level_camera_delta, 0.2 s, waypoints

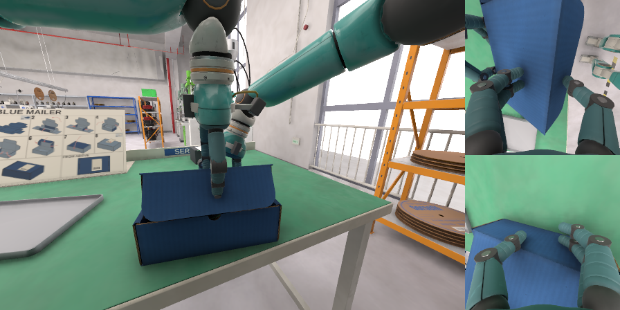R -49 182 400, -39 91 -9, 85 40 33, 52, tips 0 -35 146, 12 33 147, -12 34 147. L -32 101 261, -3 99 15, 21 16 -96, 62, tips 0 41 146, 12 -38 146, -12 -37 146. Base. Head -9 14. Camera 237, 0 24 97, 100 0 0

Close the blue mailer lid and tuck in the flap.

R500500500500500500500t500499500i500500500m500500500 L497499506496500499497t500496499i500499500m500499500 B500500500
